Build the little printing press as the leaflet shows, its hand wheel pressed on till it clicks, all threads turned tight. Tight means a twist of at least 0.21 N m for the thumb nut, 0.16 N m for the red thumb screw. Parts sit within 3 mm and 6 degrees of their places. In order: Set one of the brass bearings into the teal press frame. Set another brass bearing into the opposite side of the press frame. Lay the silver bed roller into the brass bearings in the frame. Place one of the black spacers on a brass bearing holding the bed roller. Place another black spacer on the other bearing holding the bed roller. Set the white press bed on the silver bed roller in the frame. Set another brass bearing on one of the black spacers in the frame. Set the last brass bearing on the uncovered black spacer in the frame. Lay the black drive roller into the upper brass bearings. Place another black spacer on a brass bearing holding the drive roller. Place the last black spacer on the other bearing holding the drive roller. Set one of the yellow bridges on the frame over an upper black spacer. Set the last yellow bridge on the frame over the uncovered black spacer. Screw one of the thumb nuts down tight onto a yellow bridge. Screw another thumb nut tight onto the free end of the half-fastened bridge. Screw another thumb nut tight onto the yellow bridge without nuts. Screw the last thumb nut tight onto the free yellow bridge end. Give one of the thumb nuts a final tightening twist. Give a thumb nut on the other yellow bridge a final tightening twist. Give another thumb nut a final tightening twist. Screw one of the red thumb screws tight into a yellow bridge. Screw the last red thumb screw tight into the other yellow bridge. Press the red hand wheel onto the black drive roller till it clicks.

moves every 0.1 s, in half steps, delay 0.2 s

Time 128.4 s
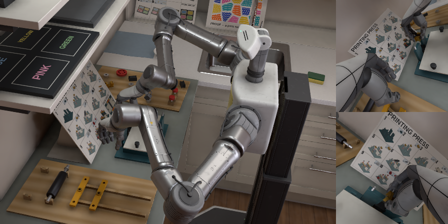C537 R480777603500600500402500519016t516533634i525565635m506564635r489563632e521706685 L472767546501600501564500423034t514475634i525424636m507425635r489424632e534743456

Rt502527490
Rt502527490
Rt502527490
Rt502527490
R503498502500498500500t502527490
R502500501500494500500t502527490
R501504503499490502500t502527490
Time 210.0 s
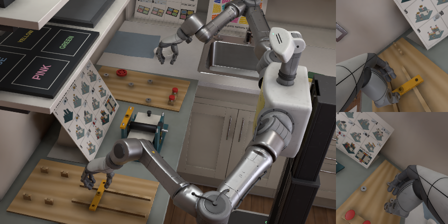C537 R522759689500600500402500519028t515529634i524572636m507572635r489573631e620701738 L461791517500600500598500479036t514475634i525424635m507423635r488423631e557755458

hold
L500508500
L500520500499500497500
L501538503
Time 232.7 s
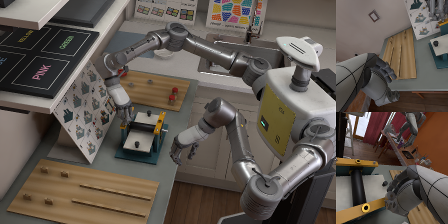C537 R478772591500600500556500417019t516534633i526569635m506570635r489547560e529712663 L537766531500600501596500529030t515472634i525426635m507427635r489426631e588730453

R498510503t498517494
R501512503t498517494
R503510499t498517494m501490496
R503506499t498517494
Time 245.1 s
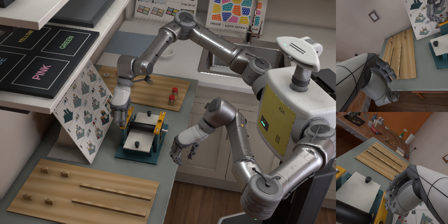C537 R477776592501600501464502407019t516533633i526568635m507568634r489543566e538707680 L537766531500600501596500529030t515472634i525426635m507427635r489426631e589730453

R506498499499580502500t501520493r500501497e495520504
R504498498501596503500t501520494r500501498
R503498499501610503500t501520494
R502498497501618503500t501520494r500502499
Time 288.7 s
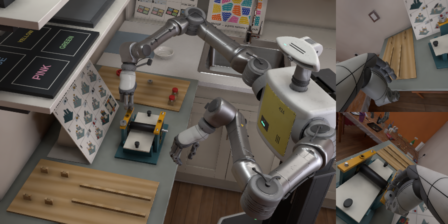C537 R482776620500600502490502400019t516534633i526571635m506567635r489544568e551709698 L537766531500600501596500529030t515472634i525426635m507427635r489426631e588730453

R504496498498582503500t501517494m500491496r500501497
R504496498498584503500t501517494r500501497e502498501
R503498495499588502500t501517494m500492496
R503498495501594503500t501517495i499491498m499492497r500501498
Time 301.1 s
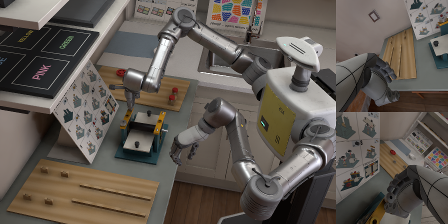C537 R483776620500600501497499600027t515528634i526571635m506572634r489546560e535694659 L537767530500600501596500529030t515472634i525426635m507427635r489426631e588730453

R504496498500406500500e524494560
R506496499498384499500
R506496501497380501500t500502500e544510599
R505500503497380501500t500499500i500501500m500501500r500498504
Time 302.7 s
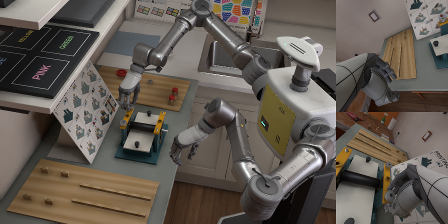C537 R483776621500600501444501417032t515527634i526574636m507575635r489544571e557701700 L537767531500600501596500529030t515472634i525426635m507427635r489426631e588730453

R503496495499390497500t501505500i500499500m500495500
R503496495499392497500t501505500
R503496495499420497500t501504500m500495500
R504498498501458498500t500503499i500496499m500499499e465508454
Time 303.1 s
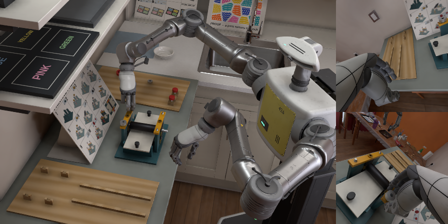C537 R483776621499600501518501402028t515530634i526573636m507573635r489544571e546712693 L537766531500600501596500529030t515472634i525426635m507427635r489426631e588730453

R506498499501498498500t501510497i499492498m500496498r500500497
R506496501501536498500t501516495i499490498m500494497
R506498501503576499500t501514496i499493499m500495498r500500497
R504496500502604501500t501515495i499492498m500494498r500500497
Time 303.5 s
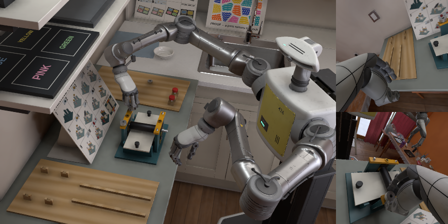C537 R482776620499600500551500414021t516533634i526571635m506569635r489544570e540714686 L537767531500600501596500529030t515472634i525426635m507427635r489426631e588730453

R506496501499606502500t501517494i498491497m500493497r500500497e560464554
R504498500499598502500t501518494i498490497r500500497
R503498499499590502500t501517494i498489497m500492497r500501497e539468524
R504498498499584502500t501517494r500501497
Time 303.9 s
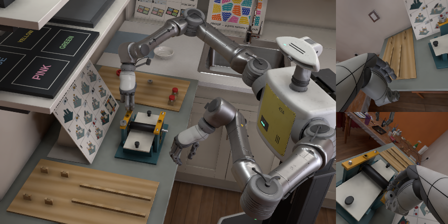C537 R483776620500600501488501401019t516535633i526571635m507569634r489544566e551709697 L537766531500600501596500529030t515472634i525426635m507427635r489426631e589730453

R504498498499580502500t501517494r500501497
R504496498498580503500t501517494r500501498
R504496498500584504500t501517494m499493497r500501498e493500493
R502498497501588503500t501518494r500501499
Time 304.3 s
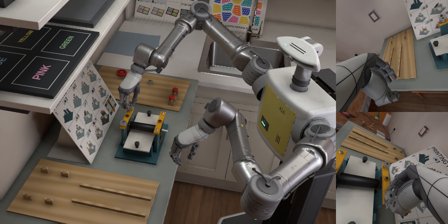C537 R483776620501600501432502427019t516535633i526571635m507568634r489545562e558704702 L537766531500600501596500529030t515472634i525426635m507427635r489426631e588730453

R502498497502600501500t501517494r500501499
R502498497500612500500t501518494m500495498e443490436
R499498497502618501500t501518494
R499496497503620502500t501518494e429480399
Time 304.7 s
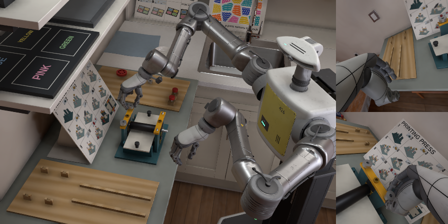C537 R483776620501600500401501485018t516535633i526570635m506567634r489546560e554704699 L537766531500600501596500529030t515472634i525426635m507427635r489426631e588730453

R499496497503622502500t501519494i499491497m500496499
R498498499503622499500t501518494i499492497m500497499e439488391
R498498499503620499500t501518494i499493498m500498499
R500498500504618498500t501518494e461476388
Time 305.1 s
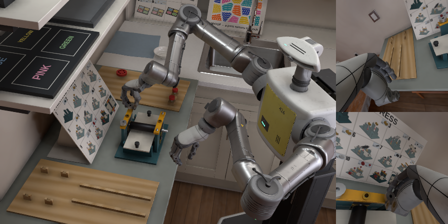C537 R483776620499600499426500567018t516533634i526569635m506567634r489546560e541701681 L537766530500600501596500529030t515472634i525426635m507427635r489426631e588730453

R500498500502592497500t501519493i499494498e480462400
R500496500501558498500t501516495i499495498e493466429
R501496503500518500500t500506498i499497499m500499499
R500496504500482500500t500499501i500499500m500499500
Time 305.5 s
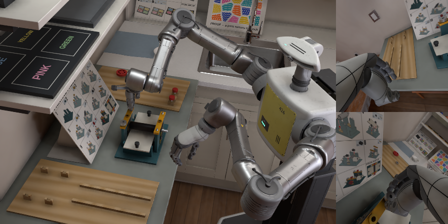C537 R483776619500600500491500600019t516533634i526569635m506567634r489546560e534696660 L537766530500600501596500529030t515472634i525426635m507427635r489426631e588730453

R501496503501440498500t500499500m500499500
R502498501501404498500t500499500i500501500m500501500e523494557
R504500500498384499500i500502500
R507500500498378499500t500500499i500503500m500502500e543508598
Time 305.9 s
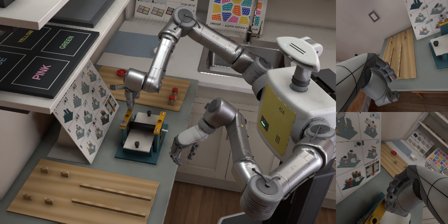C537 R483776620500600501487499599022t515530634i526569635m506568634r489546560e535693661 L537766530500600501596500529030t515472634i525426635m507427635r489426631e588730453

R508500503498378499500t500499500m500503500
R506498501498378499500t500499500m500502500
R505500503498380499500t500498500i500502500m500502500r500498504e560530599
R503500502497380498500m501503501r500499506
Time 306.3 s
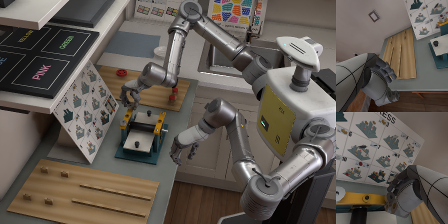C537 R483776619500600501422499563025t515529634i526571635m506569634r489546560e544694680 L537766531500600501596500529030t515472634i525426635m507427635r489426631e588730453

R504498500496390500500t500499500r500499507
R502496501494406501500r500499506e533506535
R502496501496414500500i500501501m500501501r500499505
R502496501498422499500r500499503
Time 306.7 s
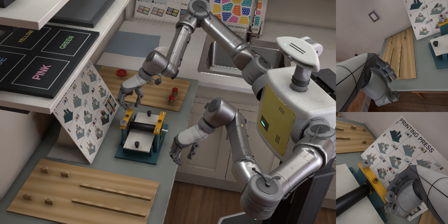C537 R483777620501600502404501471030t515527634i526574635m507573635r489545566e556699698 L537766531500600501596500529030t515472634i525426635m507427635r489426631e588730453

R500496500497428501500
R499496497497430501500e480524494
R499496497498424499500e465552495
R503498499499414497500e452566486
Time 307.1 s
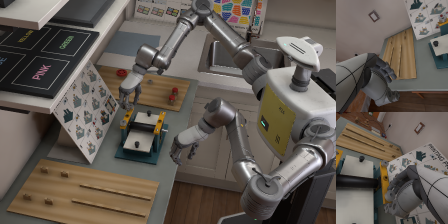C537 R483777621500600501436501423032t515527634i526575636m507574636r489544571e558698699 L537766531500600501596500529030t515472634i525426635m507427635r489426631e588730453

R504496498499404497500t500501501i500497500m500498500
R502496497499392497500t501504501i500493500m500494500
R501496494499390497500t501505500i500498499
R504498493498414496500t500502499i499496499m500499499
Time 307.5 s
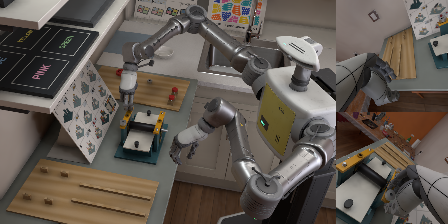C537 R483776621499600501493501400031t515527634i526575636m507574636r489543571e550709697 L537766531500600501596500529030t515472634i525426635m507427635r489426631e588730453

R507498497499450497500t500506498i499495498m500498498r500500499
R506496501501490498500t501513496i499491498m500495497r500500497
R504496500501526498500t501518495i499490498m500492497e507492507
R504498500501570498500t501517495i499491498m500491497r500500497
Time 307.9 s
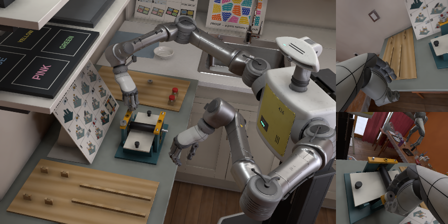C537 R482776620499600500552500415023t515532634i525571635m507571635r489543571e540715686 L537767530500600501596500529030t515472634i525426635m507427635r489426631e588730453

R504498500502602501500t501518494i498490497m500490496r500500497e557468559
R504498500501606503500t501518494r500500497
R503498502499596502500t501517494r500501497e552468542
R502498501499590502500t501517494r500501497
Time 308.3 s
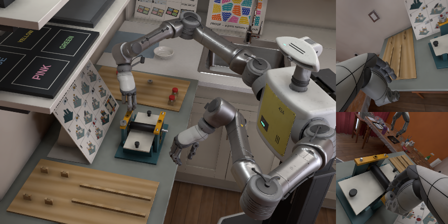C537 R483776620500600501511501401019t516534633i526569635m507570635r489544567e547711694 L537766531500600501596500529030t515472634i525426635m507427635r489426631e588730453

R502498501499584502500t501517494r500501497e532474517
R503498499498580503500t501517494r500501497
R503498499498580503500t501517494
R503498499499584502500t501517494r500501499e497498498
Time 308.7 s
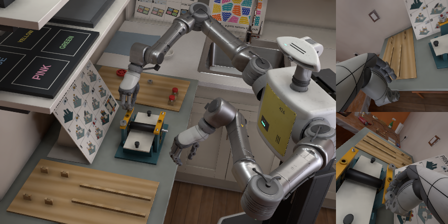C537 R483776620501600502447502415019t516534633i526569635m507570635r489545563e556704701 L537767530500600501596500529030t515472634i525426635m507427635r489426631e588730453

R503498499499588502500t501517495r500501499
R501498498501596503500t501517495
R500498500501608503500t501518494e450492445
R500498500502618501500t501518494
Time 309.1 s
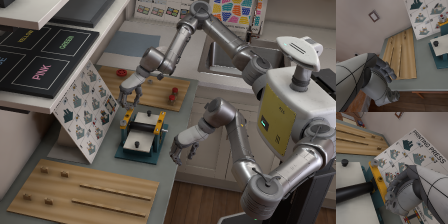C537 R483776620501600500408501462019t516534633i526569635m507570634r489546560e557704701 L537766531500600501596500529030t515472634i525426635m507427635r489426631e588730453

R500498500502620501500t501519494
R500498500502620501500t501519493m499492497e432480394
R502498501503620499500t501520493i499492497
R502498501503620499500t501520493
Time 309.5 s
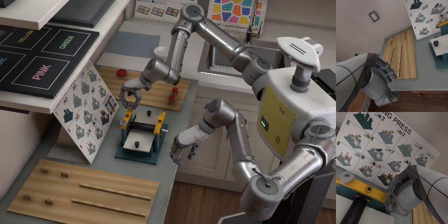C537 R483776620500600499410500543019t516533634i525568635m507569634r489546560e545702687 L537766530500600501596500529030t515472634i525426635m507427635r489426631e588730453

R502498501503620499500t501521493i499493498e456490394
R503498502502602497500t501521493e472474402
R503498502501570498500t501521493e487470423
R503496502t501511497i499497499m500497499
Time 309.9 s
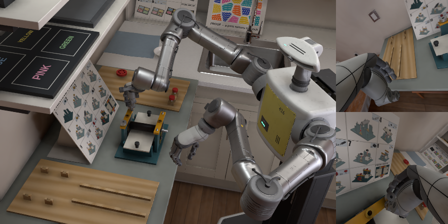C537 R483777620499600499477500597019t516532634i526567634m506568634r489546560e535699667 L537767530500600501596500529030t515472634i525426635m507427635r489426631e588730453

R503496502501492498500t500499500i500499500m500499500
R503498502501478498500i500500499m500500499
Ri500501500m500501500
R504500500498496499500t500501500
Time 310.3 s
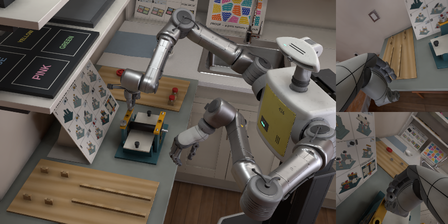C537 R483776620499600501503499600021t515531634i526567635m506569635r489546560e534695658 L537767530500600501596500529030t515472634i525426635m507427635r489426631e588730453

Rt500500499i500502500m500502500
Rt500499500i500503500m500503500
hold
R503498499500474500500t500499500e505494508
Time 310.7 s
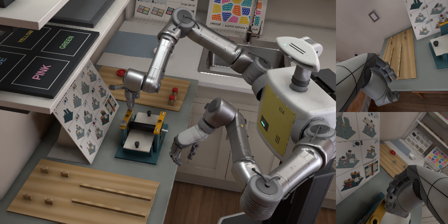C537 R483776620500600501498499600024t515529634i526569635m506570634r489546560e534694659 L537767530500600501596500529030t515472634i525426635m507427635r489426631e588730453

R504498498500426500500
R506498499498392499500
R506498501498380499500i500502500m500501500r500499503e540508594
R503498502497378501500r500499506
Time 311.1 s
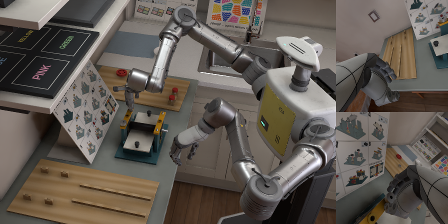C537 R483777620500600501473499596028t515528634i526571635m506572634r489546560e536693664 L537767530500600501596500529030t515472634i525426635m507427635r489426631e588730453

R504498500497378501500i500502501m500502501r500499507e556522603
R504498500497380501500t500499501i500502501r500499506
R504498500497380501500r500499505
R503498502497386501500r500499503e552520568
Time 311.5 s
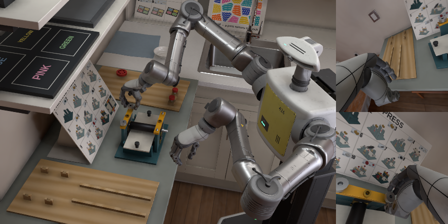C537 R483777620501600501408500540030t515528634i526573635m506574635r489545566e546696685 L537766531500600501596500529030t515472634i525426635m507427635r489426631e588730453

R501496503497402501500r500499502
R502496501496414500500
R500496500496420500500
R501494498497424501500i500497499
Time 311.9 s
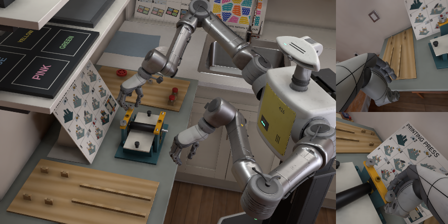C537 R483777620501600502408501461032t515527634i526575636m506574635r489544571e557700699 L537766531500600501596500529030t515472634i525426635m507427635r489426631e588730453

R505494496497428501500i501494499e485512490
R509494494498424499500e471542494
R513494491499414497500i502491498e457564490
R518494490499404497500t500502500i505493498m501499500e444560472
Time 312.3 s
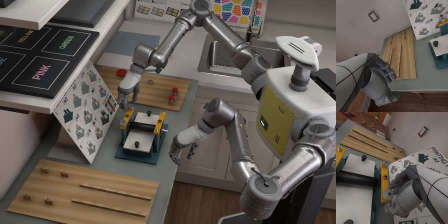C537 R482777621500600501438501422035t515527635i523580636m506574635r489543571e558700700 L537767531500600501596500529030t515472634i525426635m507427635r489426631e588730453

R524496489499392494500t501505500i506492499m501496500e431550447
R529494488499380494500t501506500i507490500m501495500e419544423
R516494493498400496500t501505500i501503501m500495500e427534421
R500500496500434496500t500503499i499501500m500499499e446526435
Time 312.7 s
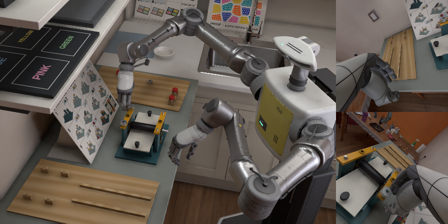C537 R481777621499600501505501400029t515529635i524575635m507573635r489543571e548710695 L536767531500600501596500529030t515472634i525426635m507427635r489426631e589730453

R497504498500476496500t501511497i499498499m500496498r500501497
R500502500501514498500t502519493i499491497m499493496r500500497
R504496500502556501500t501515495i500494498m499494497r500500497
R508496498502594501500t500512497i500493499m500493498r500500497e552472556
